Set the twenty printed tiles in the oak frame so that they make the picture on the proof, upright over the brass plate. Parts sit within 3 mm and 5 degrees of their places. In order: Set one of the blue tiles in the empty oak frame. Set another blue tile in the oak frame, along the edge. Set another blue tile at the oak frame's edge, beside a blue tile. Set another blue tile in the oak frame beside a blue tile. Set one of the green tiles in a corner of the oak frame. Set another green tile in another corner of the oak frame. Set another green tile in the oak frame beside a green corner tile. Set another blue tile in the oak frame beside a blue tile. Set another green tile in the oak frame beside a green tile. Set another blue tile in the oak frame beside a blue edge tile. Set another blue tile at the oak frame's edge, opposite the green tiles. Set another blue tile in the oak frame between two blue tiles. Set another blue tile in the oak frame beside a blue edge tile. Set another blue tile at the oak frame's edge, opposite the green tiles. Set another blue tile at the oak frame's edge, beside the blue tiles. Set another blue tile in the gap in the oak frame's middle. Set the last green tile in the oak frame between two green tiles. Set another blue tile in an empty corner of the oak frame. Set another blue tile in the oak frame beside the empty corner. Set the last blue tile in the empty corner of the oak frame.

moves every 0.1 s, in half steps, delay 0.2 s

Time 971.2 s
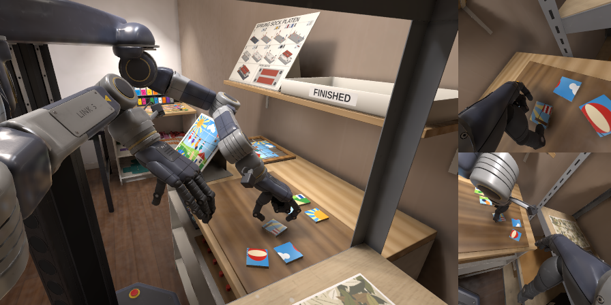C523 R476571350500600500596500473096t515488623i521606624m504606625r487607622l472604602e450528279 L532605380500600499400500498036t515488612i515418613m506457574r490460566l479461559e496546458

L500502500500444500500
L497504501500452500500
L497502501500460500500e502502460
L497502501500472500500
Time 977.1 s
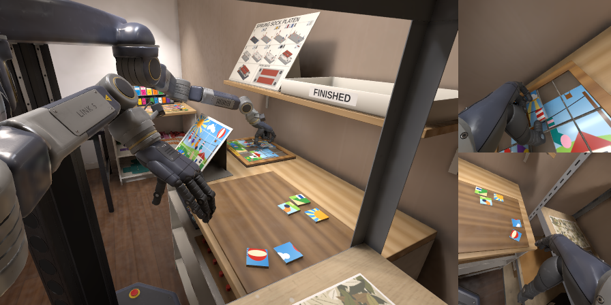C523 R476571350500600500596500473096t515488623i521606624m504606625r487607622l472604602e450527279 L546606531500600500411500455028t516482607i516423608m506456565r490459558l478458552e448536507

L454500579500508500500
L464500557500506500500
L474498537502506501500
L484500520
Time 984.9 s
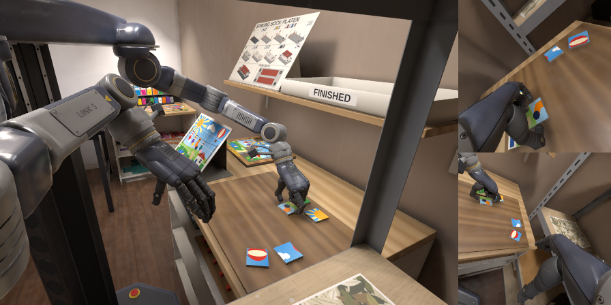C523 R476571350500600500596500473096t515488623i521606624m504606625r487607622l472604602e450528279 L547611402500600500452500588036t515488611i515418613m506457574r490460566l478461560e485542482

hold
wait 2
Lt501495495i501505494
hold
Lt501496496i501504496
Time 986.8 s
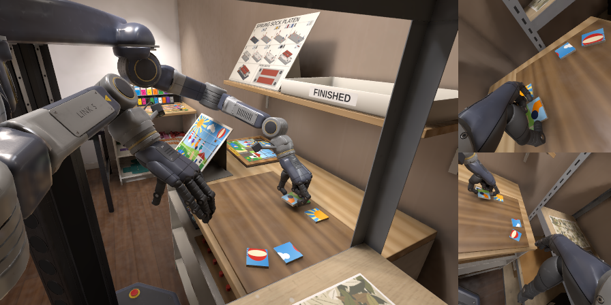C523 R476571350500600500596500473096t515488623i521606624m504606625r487607622l472604602e450528279 L552607409500600500441500581028t516483607i516423608m506456566r490460559l479460554e485539484

L550498591501442498500m500500499r500498499l500499499e490490516
L543500591501440498500e491492514
L539498591500440500500
L533496591500440500500
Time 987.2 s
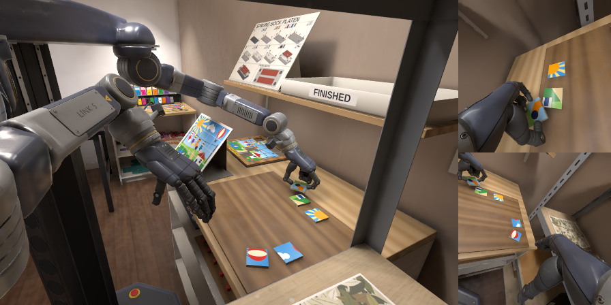C523 R476571350500600500596500473096t515488623i521606624m504606625r487607622l472604602e450527279 L563606428500600500413500549029t516483607i516423608m506455565r490459557l478459552e482537489

L523498589502438501500
L517498587502438501500e495504502
L511498587501440498500e495504502
L502498586501440498500e495506502
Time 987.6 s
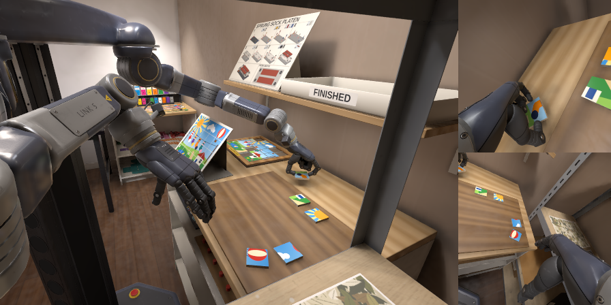C523 R476571350500600500596500473096t515488623i521606624m504606625r487607622l472604602e450527279 L570606448499600500400499504029t516483607i516423608m506456565r490458557l478458552e479537491

L495498583500438500500e496506501
L489498581500438500500e498506499
L482498583500440500500e498506499
L476498583502440501500e496504500
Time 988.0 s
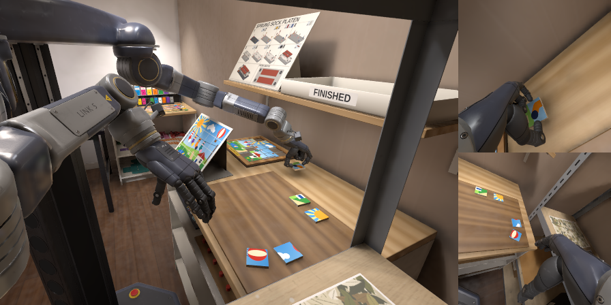C523 R476571350500600500596500473096t515488623i521606624m504606625r487607622l472604602e450527279 L571606468500600500409500459029t516483607i516423608m506456565r490458557l478458552e477538492

L470496581502440501500e497502501
L464498581500440500500e495504502
L456498580500440500500e492504504
L448498579502440501500e490504505
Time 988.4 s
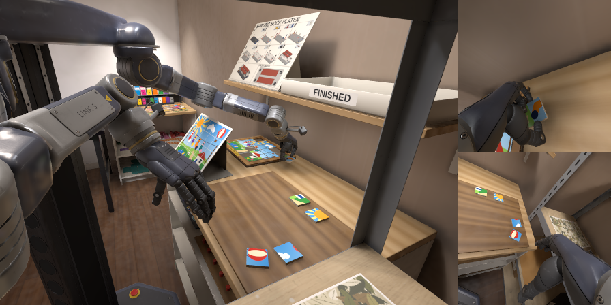C523 R476571350500600500596500473096t515488623i521606624m504606625r487607622l472604602e450528279 L566606486500600500437500422029t516483607i516423608m506456565r490458557l478458552e476539493

L442498577502440501500e489502507
L436498575500440500500
L428496574500440500500
L421498575502440501500
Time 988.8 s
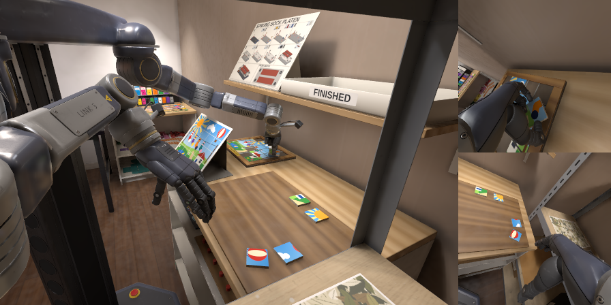C523 R476571350500600500596500473096t515488623i521606624m504606625r487607622l472604602e450527279 L554606504500600500479500402029t516483607i516423608m506456565r490458557l478458552e473540494

L424498568502446501500e476502513
L431498556500454500500e481498512
L444496541500464500500
L461498526499476502500
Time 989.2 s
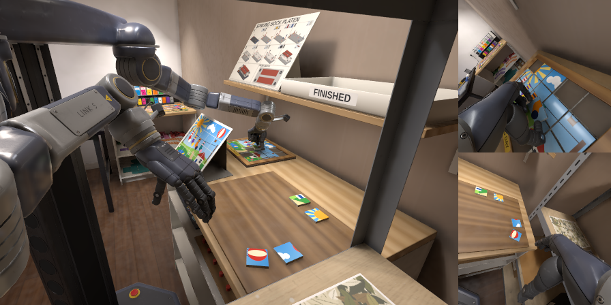C523 R476571350500600500596500473096t515488623i521606624m504606625r487607622l472604602e450527279 L538606520500600500522500403029t516483607i516423608m506456565r490458557l478458552e467542497

L477500515501488503500
L490504505502496501500
L496506499
hold
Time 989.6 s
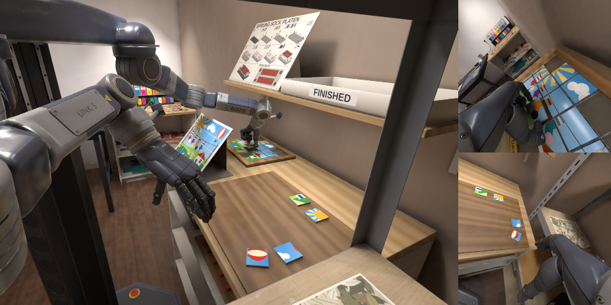C523 R476571350500600500596500473096t515488623i521606624m504606625r487607622l472604602e450527279 L531607526500600500538500407029t516483607i516423608m506456565r490458557l478458552e464542499

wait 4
L499496497
hold
hold
hold
L498504499
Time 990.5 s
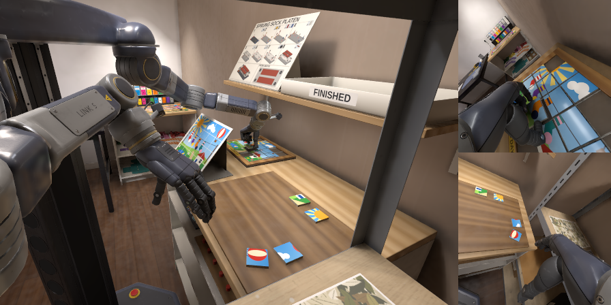C523 R476571350500600500596500473096t515488623i521606624m504606625r487607622l472604602e450527279 L531607525500600500538500407029t516483607i516423608m506456565r490458557l478458552e464543499

L499512502500498500500
L498514499
L498512499
L498508499
hold
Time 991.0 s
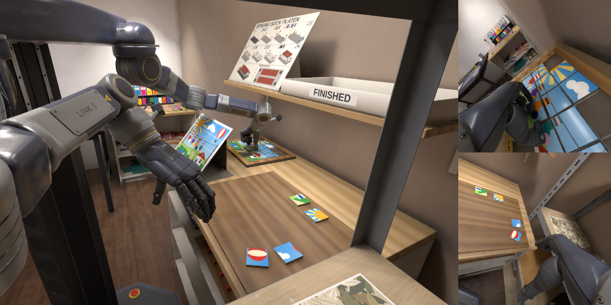C523 R476571350500600500596500473096t515488623i521606624m504606625r487607622l472604602e450527279 L531610526500600500538500408029t516483607i516423608m506456565r490458557l478458552e464544498

L496500499
hold
hold
L498498499t500497500i500504499
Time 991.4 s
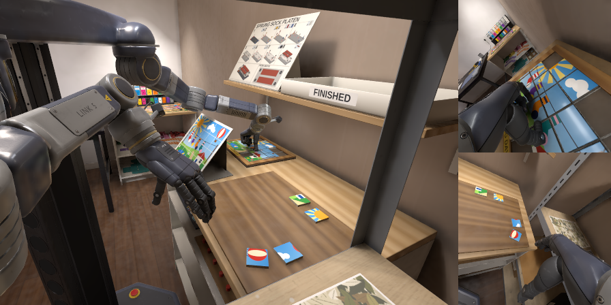C523 R476571350500600500596500473096t515488623i521606624m504606625r487607622l472604602e450527279 L531611526500600500538500408029t516483607i516423608m506456565r490458557l478458552e464544497

L498496499t500499500i500501500
L498492499t500501500i500499500
L498490499t500502500i500497501
L498486499t499504502i499496503
L500482496500502500500t499504504i499496505m500501504r500501504l500500502
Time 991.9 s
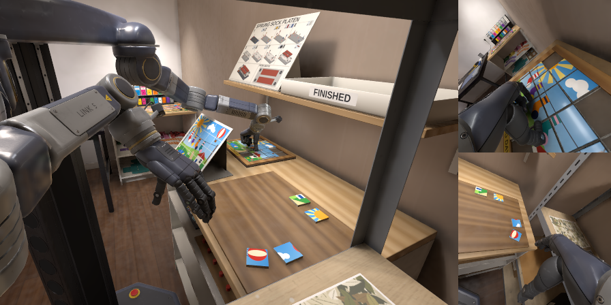C523 R476571350500600500596500473096t515488623i521606624m504606625r487607622l472604602e450527279 L531611526500600500538500408029t516483607i516423608m506456565r490458557l478458552e464544497

L504482482500510500500m500500506l501502505
L512486468500518500500t500502503m500500506l500501504
L524492447500530500500m500500505r500500502e501496503
L534494425500542500500m500500504r500500502l500500502e506496500
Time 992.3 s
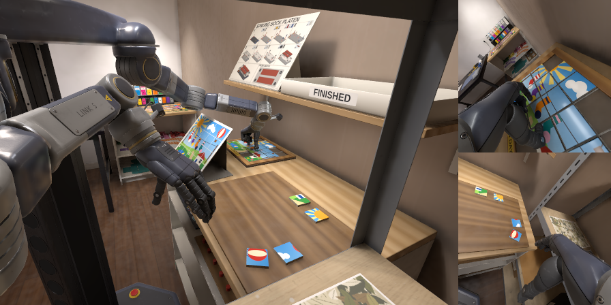C523 R476571350500600500596500473096t515488623i521606624m504606625r487607622l472604602e450527279 L532608524500600500535500406035t515487610i515418613m506456568r490459560l478459554e464543498

L543496407498550499500e511500493
L547500396498552499500r500500502e519502488
L545502389500552500500r500500502l500500501e524502486
L543500388500552500500e530500483
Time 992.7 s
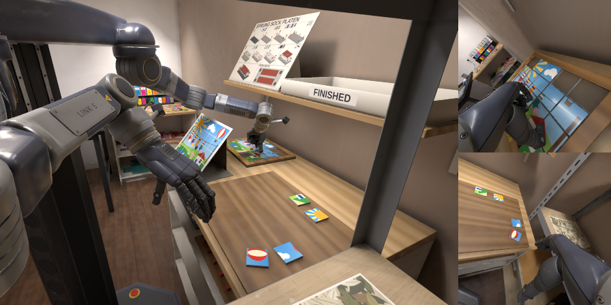C523 R476571350500600500596500473096t515488623i521606624m504606625r487607622l472604602e450527279 L539607509500600500506500400036t515488612i515418613m506456574r490459563l478460557e465543498

L543498388498550499500r500500502e533496480
L541498387499548497500r500501501l500501501e537498475
L536498385501546498500r500501501e538500471
L531498386500544500500l501501501e540500468
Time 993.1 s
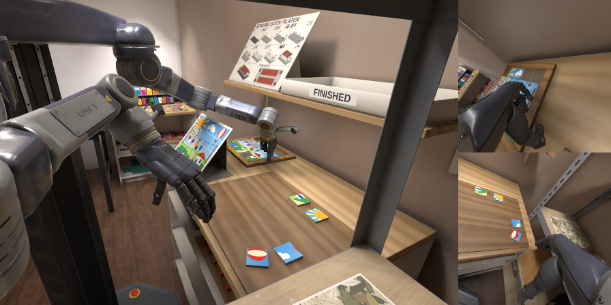C523 R476571350500600500596500473096t515488623i521606624m504606625r487607622l472604602e450527279 L550607484499600500467500406036t515488612i515418613m506456574r490459565l478460558e471543494

L529498385498544499500e541498464
L528498384498542499500e542496462
L519498384500540500500e543496458
L514496381500540500500e539498457
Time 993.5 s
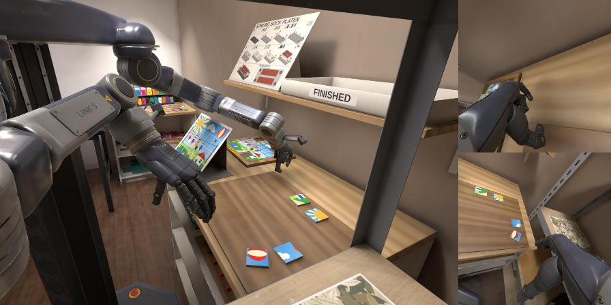C523 R476571350500600500596500473096t515488623i521606624m504606625r487607622l472604602e450527279 L558607459500600500436500423036t515488612i515418613m506456574r490460566l479461559e480542487

L507496381498540499500e535498456
L500496385498538499500e534496455
L492496399501532498500
L487494419501526498500
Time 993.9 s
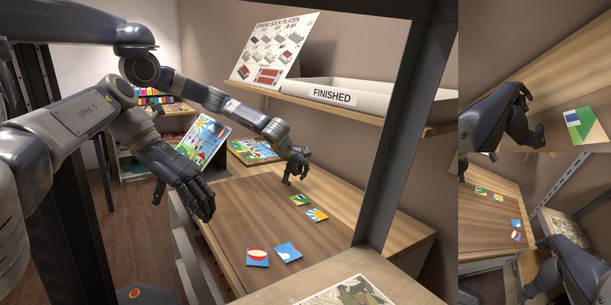C523 R476571350500600500596500473096t515488623i521606624m504606625r487607622l472604602e450527279 L562607432499600500416500446036t515488612i515418613m506456574r490460566l479461559e489542478

L486496444498518499500
L489498466498510499500
L495500485
L497504497500502500500
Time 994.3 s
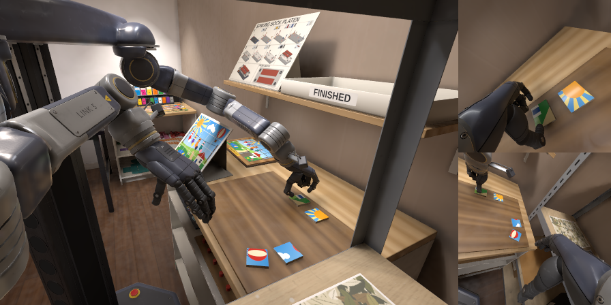C523 R476571350500600500596500473096t515488623i521606624m504606625r487607622l472604602e450527279 L560606414500600501407500464037t515488612i515418613m506456574r490460566l479461559e493542471

hold
L497502501
hold
hold
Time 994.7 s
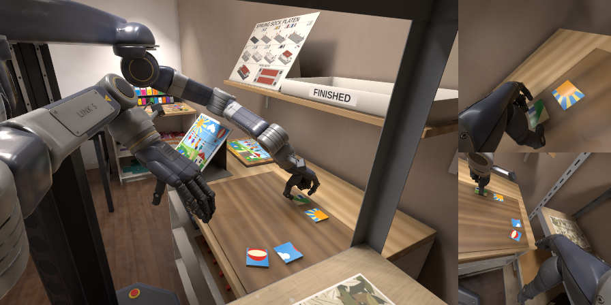C523 R476571350500600500596500473096t515488623i521606624m504606625r487607622l472604602e450527279 L559607412500600500406500467037t515488612i515418613m506456574r490460566l479461559e493542470

hold
hold
hold
L497498501
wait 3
L499508502500498500500e503498497
L501516504500496500500
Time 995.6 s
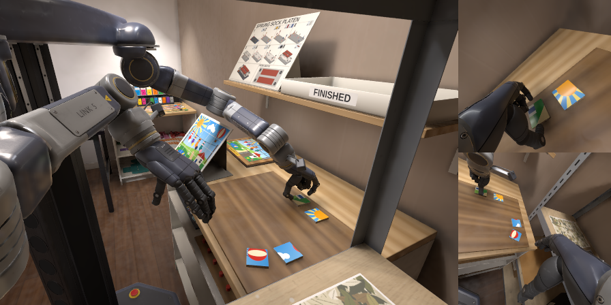C523 R476571350500600500596500473096t515488623i521606624m504606625r487607622l472604602e450527279 L559607412500600500406500467037t515488612i515418613m506456574r490460566l479461559e493543470

L501518504500496500500
L499518502
L499512502
L499506502
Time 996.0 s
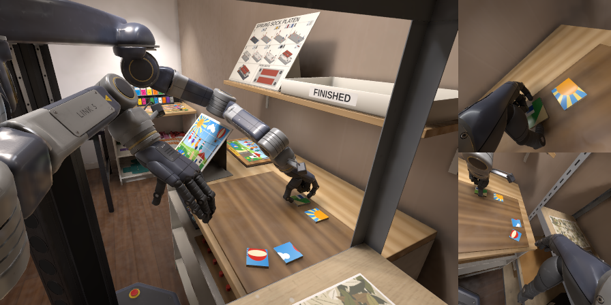C523 R476571350500600500596500473096t515488623i521606624m504606625r487607622l472604602e450528279 L560611413500600500407500464037t515488612i515418613m506456574r490460566l479461559e493543469

L497502501
hold
hold
Lt501495495i501505495
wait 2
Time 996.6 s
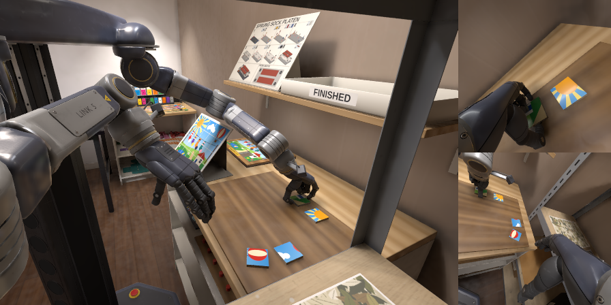C523 R476571350500600500596500473096t515488623i521606624m504606625r487607622l472604602e450528279 L560612413500600500407500464036t515488612i515418613m506456574r490460566l479461559e493544469

Lt499500500i499499500
Lt500498501i500502501m500500499r500500499l500500499
Lt499497500i500503500m500500497r500500497l500500497
L497496501t500497499
L498492499t500497499m500500497r500500497l501500497
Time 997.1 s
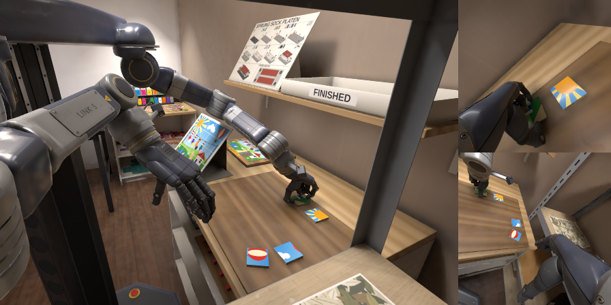C523 R476571350500600500596500473096t515488623i521606624m504606625r487607622l472604602e450528279 L560612413500600500407500464030t516484608i516422609m506456573r490460565l479461559e493544469

L498484499m500500497r500500497l501499498
L498472499t501496499i501503498m500500497l501499498
L508472507500502500500m500500497r500500497l500500498
L522480516500508500500m500500497l500500498e502482511
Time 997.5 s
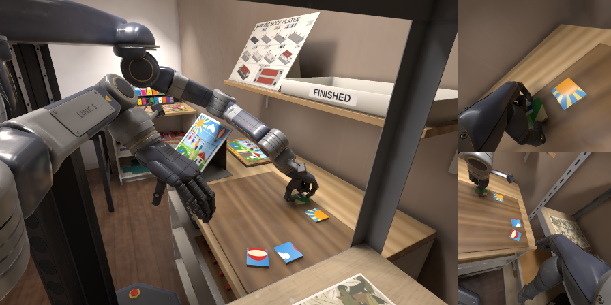C523 R476571350500600500596500473096t515488623i521606624m504606625r487607622l472604602e450528279 L559610413500600500407500464028t516483607i516423609m506456569r491460561l479460555e493544469

L533490538498520499500t500496498i500505498m500500497r499499498l500499498e495480526
L541494562498532499500e484480543
L532496588500540500500l500499499e466482564
L510498612500548500500r500499499e444482582
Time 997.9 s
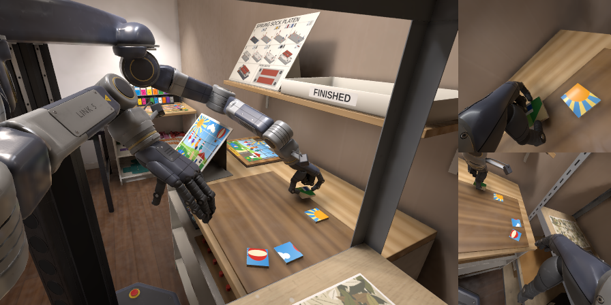C523 R476571350500600500596500473096t515488623i521606624m504606625r487607622l472604602e450527279 L565606419500600500403500475028t517482607i516423608m506456566r490460559l479460553e493540473

L486498620498552499500e429476589
L465496617498550499500e425470581
L454496609501546498500e428472567
L452498597501542498500e434476552
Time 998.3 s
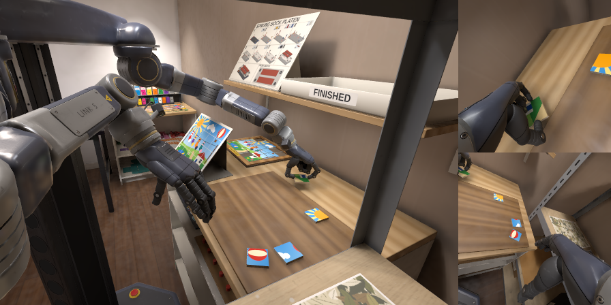C523 R476571350500600500596500473096t515488623i521606624m504606625r487607622l472604602e450527279 L566606443499600500401499511028t517482607i516422608m506456565r490459558l479459552e481535490

L448500590500540500500e437494539
L444498588500540500500e430516530
L439498586499542502500
L433496590500546500500
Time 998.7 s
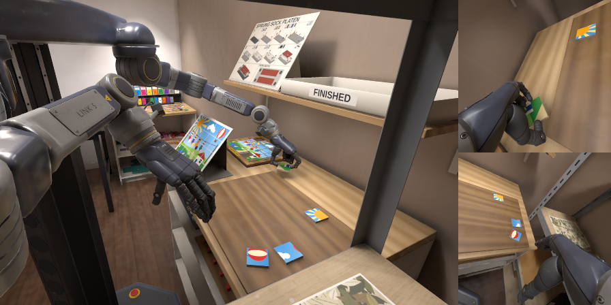C523 R476571350500600500596500473096t515488623i521606624m504606625r487607622l472604602e450527279 L556607465500600500409500541028t517482607i516422608m506456565r490459558l479459552e465531503

L425498594500548500500
L422498597500550500500e464512506
L420498596502552501500e481498506
L426498586502550501500e492492504
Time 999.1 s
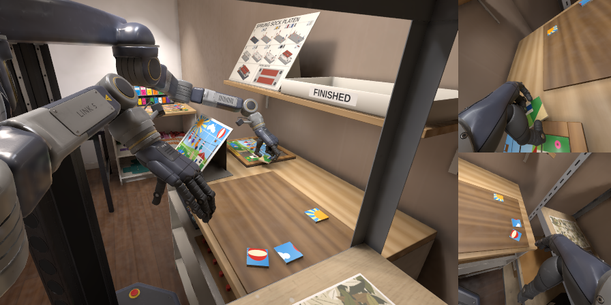C523 R476571350500600500596500473096t515488623i521606624m504606625r487607622l472604602e450527279 L541606486500600500428501569028t517482607i516422608m506456565r490459558l479459552e450538506

L435498572499544502500
L451498552501532503500
L469498533502522501500
L480502518502514501500
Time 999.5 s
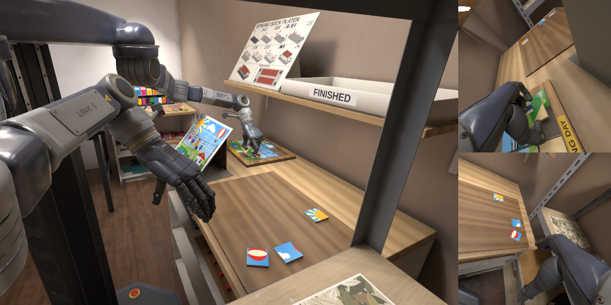C523 R476571350500600500596500473096t515488623i521606624m504606625r487607622l472604602e450527279 L526606504501600499455501589028t517482607i516422608m506456565r490459558l479459552e446537507

L492506505
L498506499
hold
Lt498496499i501506499r500499499
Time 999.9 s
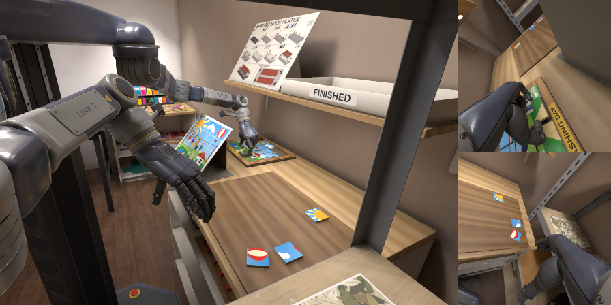C523 R476571350500600500596500473096t515488623i521606624m504606625r487607622l472604602e450527279 L522607508500600500462501593028t517482607i516422608m506456565r490459558l479459552e447537507

hold
hold
L498502499
L498508499
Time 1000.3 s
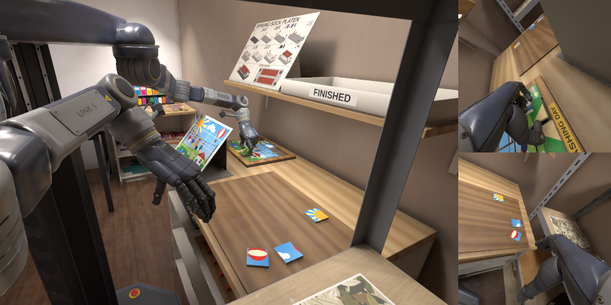C523 R476571350500600500596500473096t515488623i521606624m504606625r487607622l472604602e450527279 L523608508500600500462500593028t515482607i516423608m506456565r490458557l479459552e448537507

L499512497
L499512497
L498508499
L496504499
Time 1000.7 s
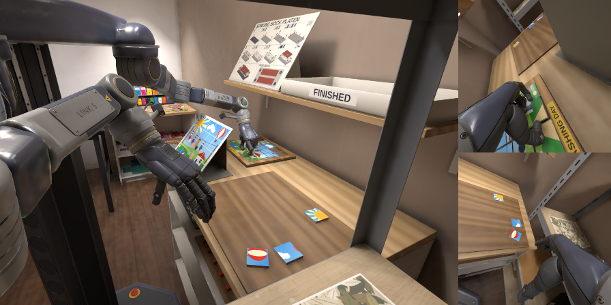C523 R476571350500600500596500473096t515488623i521606624m504606625r487607622l472604602e450527279 L523610508500600500462500593028t515482607i516423608m506456565r490458557l479459552e448538506

L497502497
L497502497
hold
L496500499
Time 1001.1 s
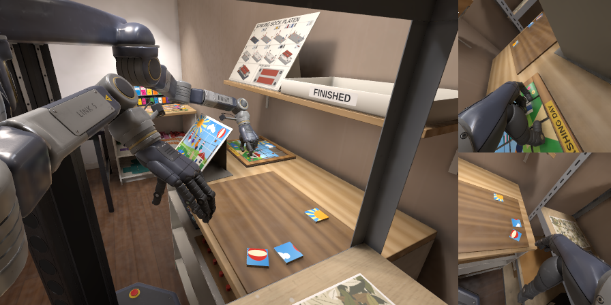C523 R476571350500600500596500473096t515488623i521606624m504606625r487607622l472604602e450527279 L523611508500600500462500593028t515482607i516423608m506456565r490458557l479459552e449539506

hold
Lt501496499
hold
Lt500498499i500502499
L496498499t499500500i500499500
L496494499t499502501i500498501
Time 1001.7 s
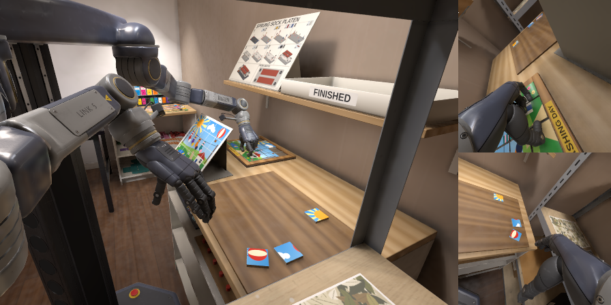C523 R476571350500600500596500473096t515488623i521606624m504606625r487607622l472604602e450527279 L523611508500600500462500593028t515482607i516423608m506456565r490458557l479459552e449539506

L499492497t499504502i499497503
L498488499t499505504i499496505m500500502r500501502l500501501
L498484499m500501505r500501504l500501504
L503482491500496500500t501502503i500499502m500500506e498488506
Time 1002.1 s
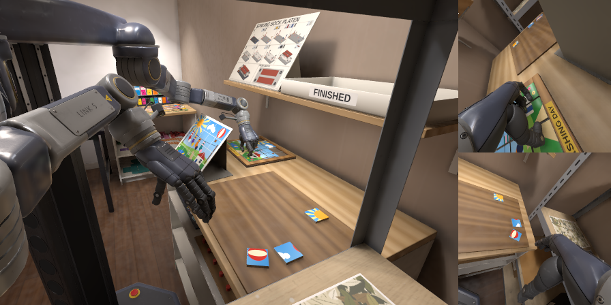C523 R476571350500600500596500473096t515488623i521606624m504606625r487607622l472604602e450527279 L523610508500600500462500593032t514485608i515420610m506456565r490458557l479459552e448539506

L515484478500490500500m500500506
L528488459500480500500m500500504r500500502l500500502
L544492439500472500500m500500503
L554496422500466500500r500500502l500500502e505504498
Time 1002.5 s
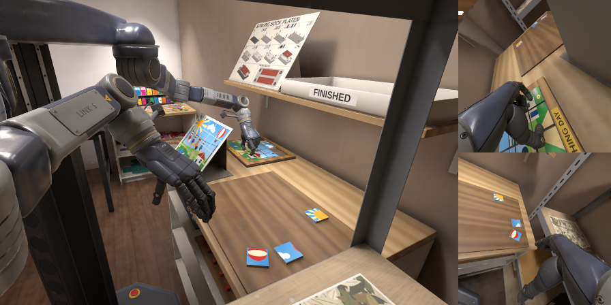C523 R476571350500600500596500473096t515488623i521606624m504606625r487607622l472604602e450528279 L525607505500600500457500590036t515488612i515418613m506456572r490459561l478460556e447537507

L563500410500460500500r500500502e514500497
L567500403501458498500l500500502e523496496
L566500401501458498500r500500502
L564498400501460498500l501500501
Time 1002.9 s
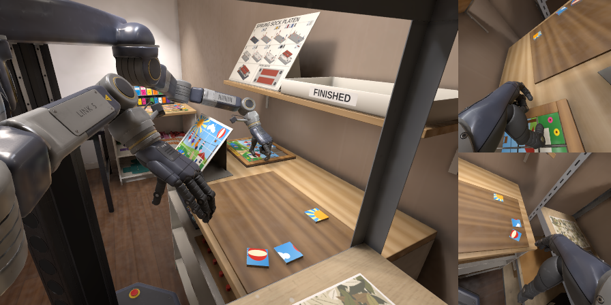C523 R476571350500600500596500473096t515488623i521606624m504606625r487607622l472604602e450527279 L538607487499600500434500575036t515488612i515418613m506456574r490459564l478460558e448538506

L562498399501460498500r500501501l501501501
L561498397500460500500r500501501e582460479
L559498396500462500500e587474466
L558498395501462498500e581500453
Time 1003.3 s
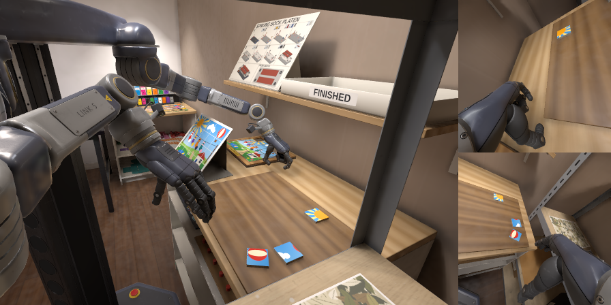C523 R476571350500600500596500473096t515488623i521606624m504606625r487607622l472604602e450527279 L553607465499600500414499552036t515488612i515418613m506456574r490459565l479461560e459535504

L556498393499460497500
L553496391499460497500
L546496391501460498500
L538498390500458500500e575518406
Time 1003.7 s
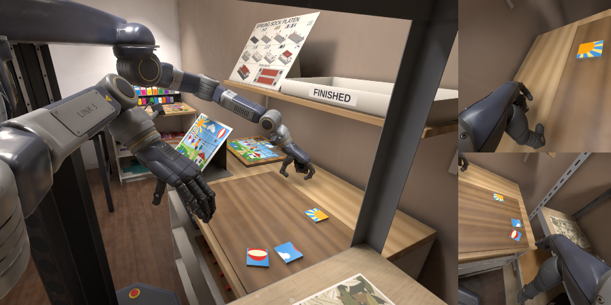C523 R476571350500600500596500473096t515488623i521606624m504606625r487607622l472604602e450528279 L566607441500600500403500525036t515488612i515418613m506456574r490460566l479461560e478532494

L532498388500456500500e570512396
L519496385501456498500e563510387
L498496382501454498500e552506383
L480496397501458498500e537504392
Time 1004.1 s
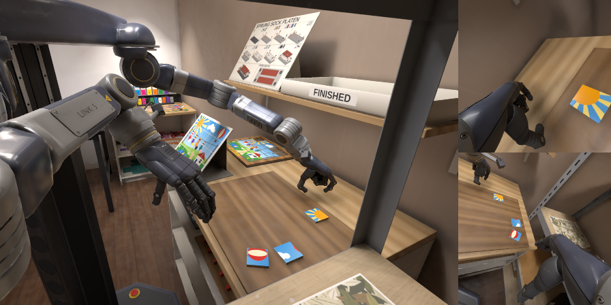C523 R476571350500600500596500473096t515488623i521606624m504606625r487607622l472604602e450528279 L575607417499600500400499494036t515488612i515418613m506456574r490460566l479461560e494536475

L464496419500464500500
L460496447500474500500
L468496471500484500500
L481498487500492500500
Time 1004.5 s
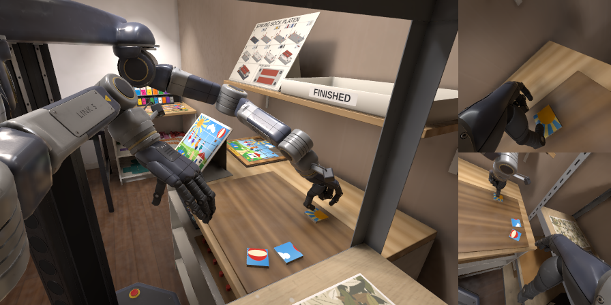C523 R476571350500600500596500473096t515488623i521606624m504606625r487607622l472604602e450527279 L570607396500600500406500465036t515488612i515418613m506456574r490460566l479461560e502537453

L491504495
hold
L497502501
hold
